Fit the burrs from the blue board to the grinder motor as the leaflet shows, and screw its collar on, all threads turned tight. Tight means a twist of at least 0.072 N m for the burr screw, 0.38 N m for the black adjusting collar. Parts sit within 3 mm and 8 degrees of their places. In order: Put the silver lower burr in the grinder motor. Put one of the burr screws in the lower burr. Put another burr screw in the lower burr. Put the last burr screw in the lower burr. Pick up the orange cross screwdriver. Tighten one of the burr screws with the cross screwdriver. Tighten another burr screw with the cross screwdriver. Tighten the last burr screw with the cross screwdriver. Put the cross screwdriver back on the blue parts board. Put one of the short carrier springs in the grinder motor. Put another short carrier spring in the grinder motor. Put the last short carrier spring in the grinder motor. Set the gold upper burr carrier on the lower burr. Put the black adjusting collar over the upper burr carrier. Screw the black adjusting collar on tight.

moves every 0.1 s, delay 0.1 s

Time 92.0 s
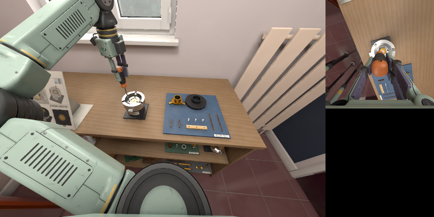C547 R454564361500600500545500590031e426536282

R499502500499555499500e499504501
R499502500499555500500e500501501
R500502500499556500500e500499499
R500502500499555500500
R499502500499557500500e500501500
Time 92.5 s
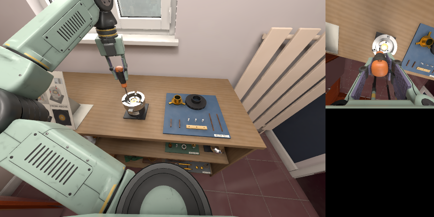C547 R454564361500600500600500509031e425539284

R499502500499556500500
R499502500499556500500e500498498
R500502500499557500500
R500502500500555500500e501497498
R500502500500556501500
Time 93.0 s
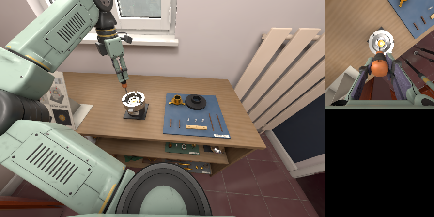C547 R454564361500600500558500418031e425540284

R499502500499555501500e500500501
R499502501499556501500e500500501
R500502501499556500500e501497499
R500502500500555500500e501499500
R500502500500552501500
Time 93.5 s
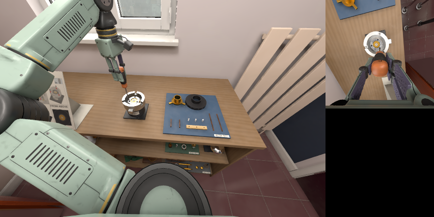C547 R454564361500600500461500408031e425539284

R500502500500533501500
R500502501500513500500
R500502500500503500500
hold
hold
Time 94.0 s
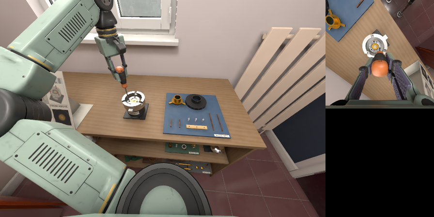C547 R454563361500600500428500430031e425541285

hold
hold
hold
hold
hold
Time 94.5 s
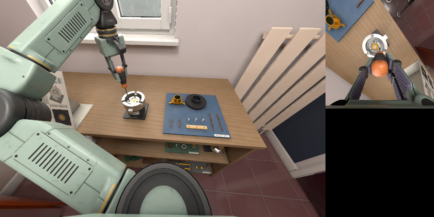C547 R454563361500600500428500430031e425541285

hold
hold
hold
hold
hold
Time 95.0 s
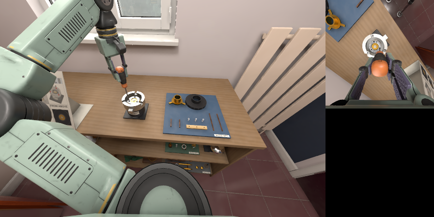C547 R454563361500600500428500431031e425541285

hold
hold
hold
hold
R499502501500520500500e501493496
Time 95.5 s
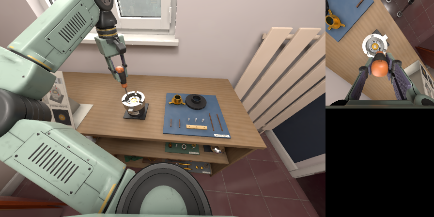C547 R454563361500600500428500431031e425541285

R500502501500536500500
R500502500500527500500
hold
R500502500500503500500
hold
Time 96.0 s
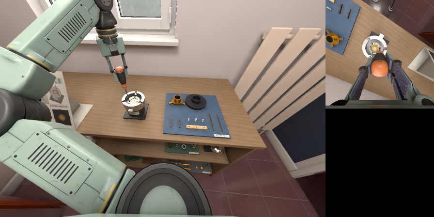C547 R454564361500600500409500458031e425540285

R500501500500500500500
R500498500500492500500
R500495500500480500500
R501492500500464500500e506483494
R503493500500451501500
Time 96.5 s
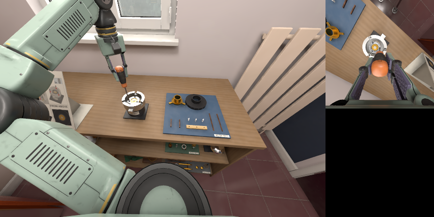C547 R454563361500600500419500441031e425539284

R506494499500445500500e506486496
R509495499501445500500e504493499
R510497499501444500500e503496501
R512498499500444500500e503496501
R512499499500445499500e501500504
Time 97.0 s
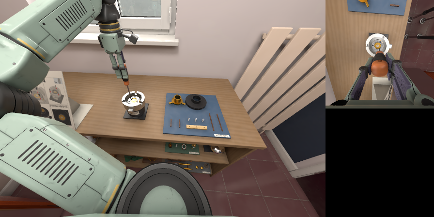C547 R458560361500600500509500400031e428532282

R512500499500445500500e502497501
R511501498500445500500e502498501
R509500499500445500500e502498501
R507499499500444500500e501500501
R505499499500445500500e500501502
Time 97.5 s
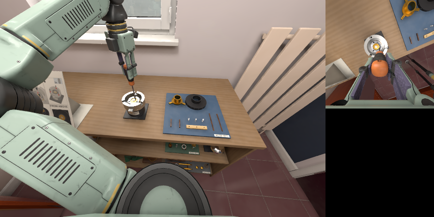C547 R464560360500600500590500456031e429531283

R503500500500445500500e500499499
R501500500500444500500e499501500
R500500500500444500500e500500499
R500500500501444500500e500501500
R500499500500445500500e499502501
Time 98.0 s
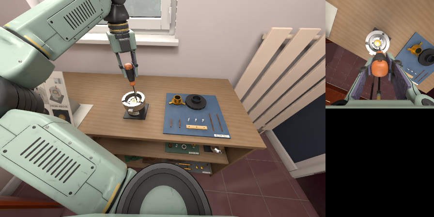C547 R465560360500600500583500556031e430531283

R500500500500449500500e500500500
R500500500500467500500
hold
hold
R500500500500500500500
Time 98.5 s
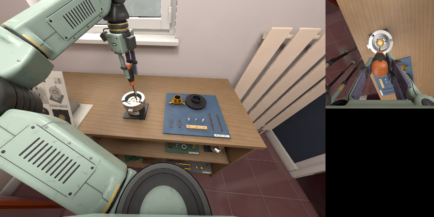C547 R465560360500600500538500593031e430531283

hold
hold
hold
hold
hold
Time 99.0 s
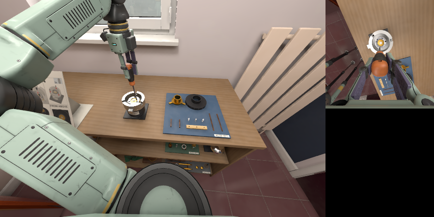C547 R465560360500600500538500593031e430531283

hold
R501502500
R501504500
R500504500
R500503500
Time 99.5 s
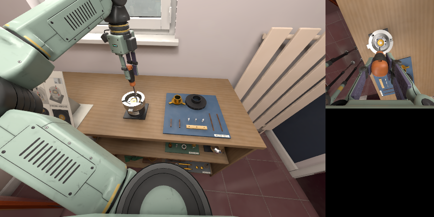C547 R465561360500600500538500593031e430531283

R500503500
R500504500
hold
R501501500
hold
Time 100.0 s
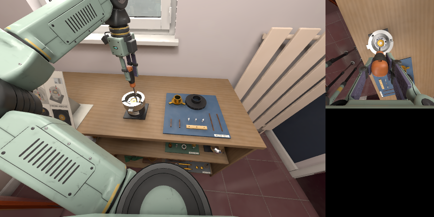C547 R465562360500600500537500593031e429532283

hold
R500501500500524500500
R500501499500549500500
R500501499499560500500
R499500499499560500500e497511507
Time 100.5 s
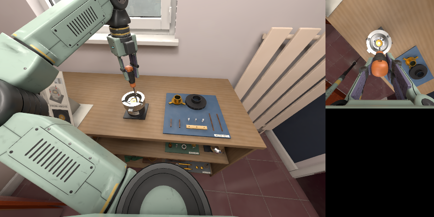C547 R465563360500600500575500566031e428535285

R499500499499559499500e498507504
R498500499499559499500e499502500
R499500500499559500500e501499500
R499500500499559501500e501500501
R500500500499561501500e501498500
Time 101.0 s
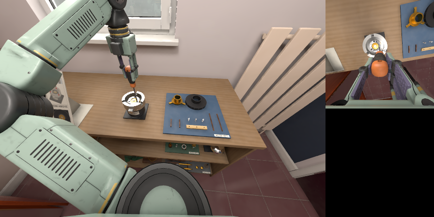C547 R465563360500600500593500462031e427538286

R499500500499561500500e500500501
R499501501499560500500e501498500
R499501501499558501500e501499501
R500501501500560501500e501500501
R500501501500559501500e500502502
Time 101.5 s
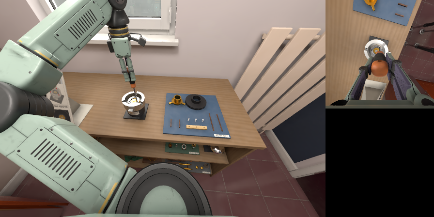C547 R464563360500600500506500400031e427539287

R500501501500560500500e500501502
R500501501500560500500e501498500
R500501501500558501500e501500501
R500501501500558501500e501498500
R500501501500560501500e500502502
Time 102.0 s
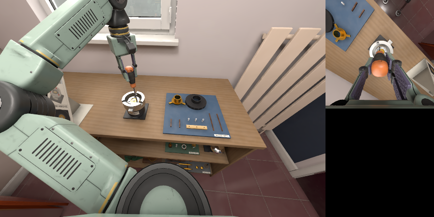C547 R465563360500600500413500450031e427539287

R501501500500556500500
R500501500500535501500
hold
hold
hold
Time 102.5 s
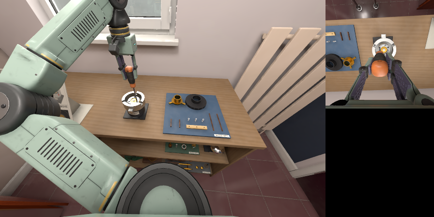C547 R465563361500600500401500513031e427542289

R500498501
R500495501500496501500
R500495500500475501500
R499498499501453500500e503482489
R499500499501442500500
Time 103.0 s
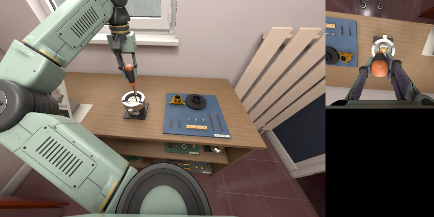C547 R465561361499600500401499487031e427539289

R499499499501442499500
R499499500500441499500
R500499499500440500500e503492495
R500500499500440500500e499502501
R500500499501441500500e498502500
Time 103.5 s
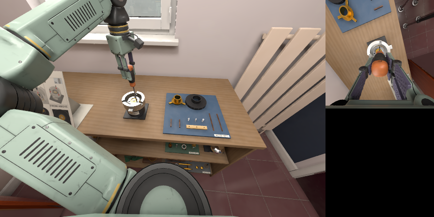C547 R464561360500600500466500406031e429531283

R500500499500440500500e500499499
R500500499500441500500e499502501
R501500499500441500500e500500499
R501500499500441500500e500499499
R501499499500440500500e499502501
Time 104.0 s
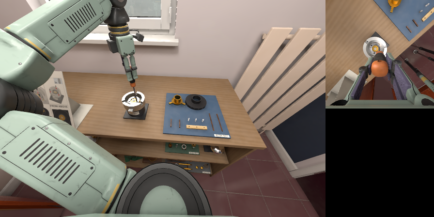C547 R465562360500600500571500429031e429532283

R501499500501441500500e500499499
R501500500500441500500e500500500
R501500500500441500500e501498499
R501500501500441500500e501498499
R501500500500441500500e500502501
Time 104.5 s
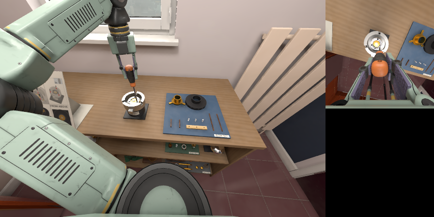C547 R465562360500600500595500532031e429531283

R501499501500439500500e500500500
R500500501500439500500e501499500
R500499501500440500500e499503502
R500500501500445500500e500500500
R500503501500465500500
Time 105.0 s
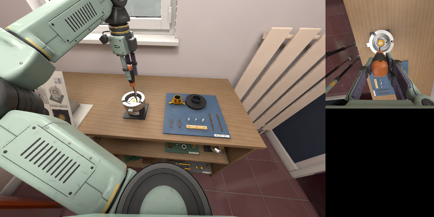C547 R465561360501600500514500599031e429532283

R500506500500491500500
R500504499500523500500
R500502499500547500500
R500502499500558500500e495516508
R499502499500559500500
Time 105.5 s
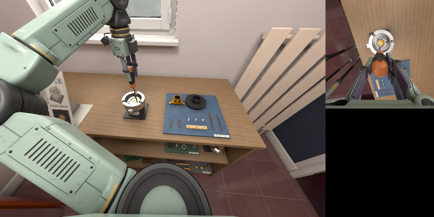C547 R465563360500600500539500592031e428535285

R499502500500560500500e497510505
R499502500499561500500e498506504
R499502500499561500500e499501500
R499502500500561500500e499501499
R499502500499561500500e500501499
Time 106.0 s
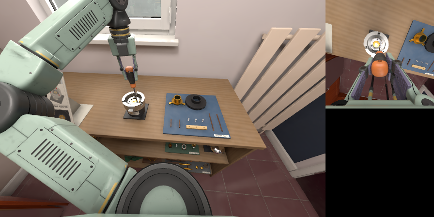C547 R465563360500600500600500506031e427539287

R499502500499560500500e500499499
R499502500499560500500e499502501
R499502500499560500500e500499499
R499502501499560500500e501500501
R499502501499561500500e501499500
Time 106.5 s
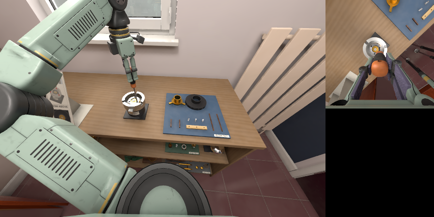C547 R465563360500600500549500413031e427539286

R499502501499560500500e500504503
R499502501500560500500e500502502
R500502501500559501500e500500501
R500502501500561501500e500500501
R500502501500562501500e501498500
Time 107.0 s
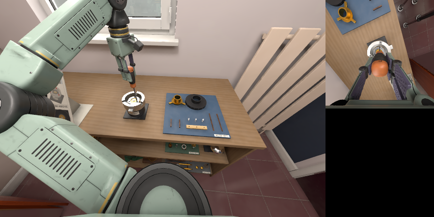C547 R465563360500600500444500417031e427539287

R500502501500561500500e500501501
R500502501500561500500e500500501
R501502501500556501500e500502502
R501502500500535501500
hold
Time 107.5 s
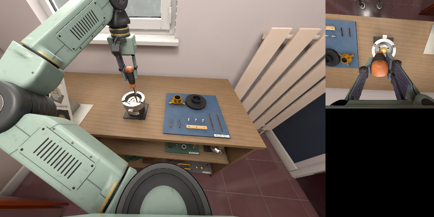C547 R465563361500600500400500508031e427539288

R499502500500503500500
hold
hold
R500498501
R500495501500496500500
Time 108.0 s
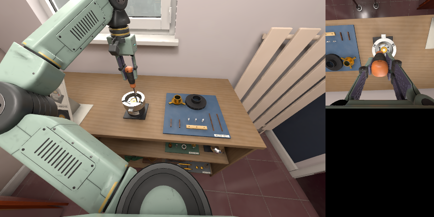C547 R465563361500600500401500513031e427540288

R500496500500475501500
R499498499500453501500e504482489
R499499499501443500500
R499499499501440500500
R499500499500440500500e503491494
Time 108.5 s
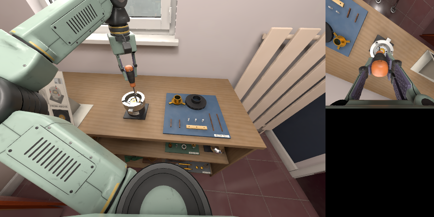C547 R465562360500600500415500447031e429534285

R499500499500441500500e499502500
R500500500501441499500e499501499
R500499499501440500500e500499499
R500499498500441500500e499503501
R501500499500440500500e500500500
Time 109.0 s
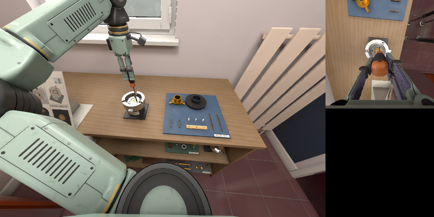C547 R464561360500600500510500401031e429531283

R501500500500440500500e500500500
R501500499500440500500e499502501
R501500499500440500500e500499499
R500500500500440500500e500499499
R501499500500440500500e500501501
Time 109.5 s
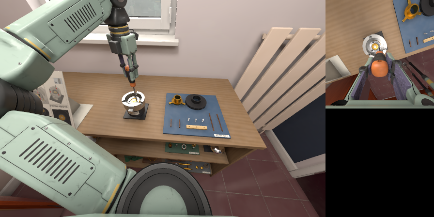C547 R465562360500600500594500466031e429532283

R501500500501441500500e500500500
R501500500500441500500e500500500
R501500500500440500500e500500501
R501500501500440500500e500500501
R500500501500440500500e500500501
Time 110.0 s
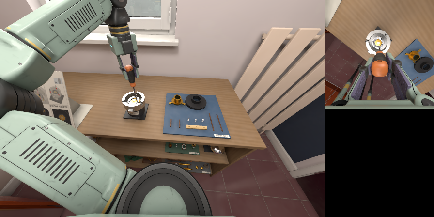C547 R465562360500600500572500570031e429532283

R500500501500440500500e502497499
R500500501500445500500e502496498
R500502501500464500500
R500505500500491500500
R500505499500523500500
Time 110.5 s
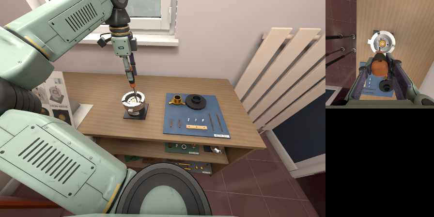C547 R465563360500600500493500600031e430531283

R500502499500547500500
R500502500500558500500e493524513
R499502500500561500500
R499502499500559500500e497509504
R499502499500561500500e499499498
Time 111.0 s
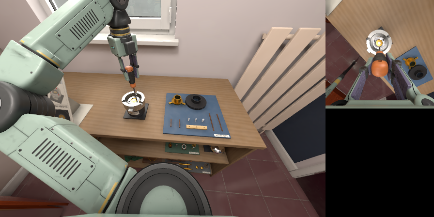C547 R465563360500600500574500567031e427539287

R499502499499561500500e499501499
R499502500499560500500e500500500
R499502500499561500500e500501501
R499502500499561500500e501498500
R499502501499560500500e501499500
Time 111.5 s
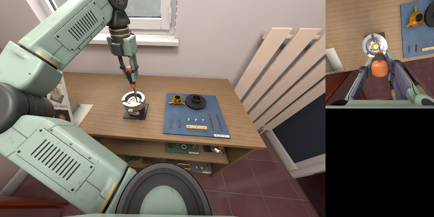C547 R465563360500600501593500463031e426539287

R498502501499561500500e500501501
R499502501499561500500e500499500
R499502501499561501500e500501501
R499502501500561501500e501499500
R499502501500560501500e500503502
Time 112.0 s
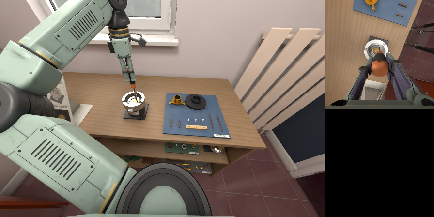C547 R465563360500600500506500400031e427539287

R499502501500560501500e500501501
R500502501500560501500e500500501
R500502501500560501500e500499500
R500502501500561501500e501497499
R500502501500561500500e500500501
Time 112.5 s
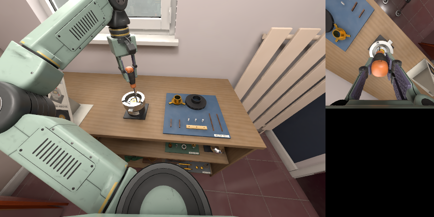C547 R465563360500600500413500451031e427539287

R500502501500556500500
R500502501500535501500
hold
hold
hold
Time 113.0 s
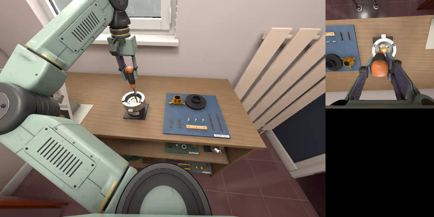C547 R465563361500600500401500513031e427541289

R500498500
R500496500500496500500
R499495500500476500500
R499497500500453500500
R499499500501442500500e505478486
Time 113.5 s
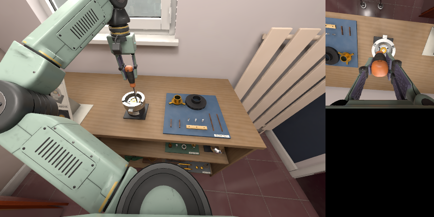C547 R465562361500600500401500488031e427540288

R499500499501441500500
R499500499500441500500e504488492
R500499499500439500500e503493496
R500500499500439500500e500499499
R500499499501441500500e498502500
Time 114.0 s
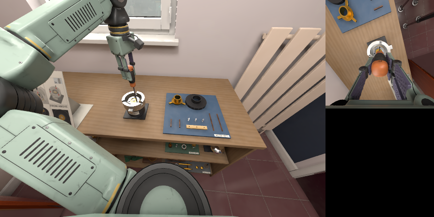C547 R464562360500600500467500406031e429531283

R500500499500441500500e500500499
R500500499500441500500e500500500
R501500499500441500500e499502500
R501500499500441500500e500500500
R501500500500439500500e499502501
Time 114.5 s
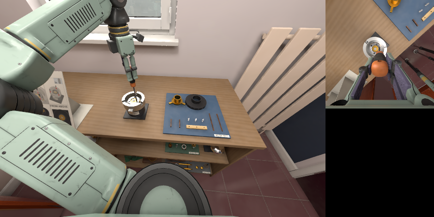C547 R465562360500600500570500429031e429532283

R501499500501441500500e500500500
R501500500500441500500e500499499
R501500500500441500500e500500500
R501500500500440500500e501499500
R500500500500440500500e500501500
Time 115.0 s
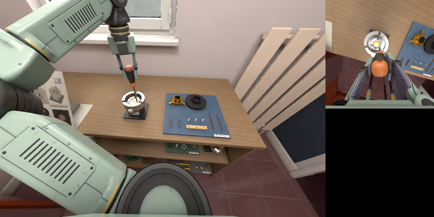C547 R465562360500600500595500531031e429532283

R500499501500439500500e500500500
R501499501500440500500e501498500
R501500501500440500500e500501502
R500501501500445500500e501498499
R500503501500466500500
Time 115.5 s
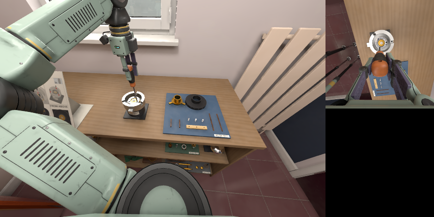C547 R465562360500600500514500599031e429532283

R500505500500491500500
R500504499500522500500
R500502499500547500500
R500502499500558500500e494516508
R499502499500559500500
